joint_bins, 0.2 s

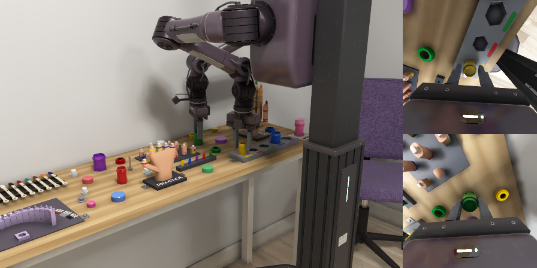R joints 83 -1 -115 67 -64 2 96, 480 34 804, 0 0 -100, 91 -42 0, 38. L joints 85 7 -122 116 -62 -19 126, 257 13 809, 0 0 -100, -94 -34 0, 40. Torso joints 760. Base. Camera -810 1126 1364, 72 -62 -31, -65 -76 -1

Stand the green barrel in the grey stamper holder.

128 128 128 128 128 128 128 79 131 129 132 133 124 131 132 92 128 128 128 128
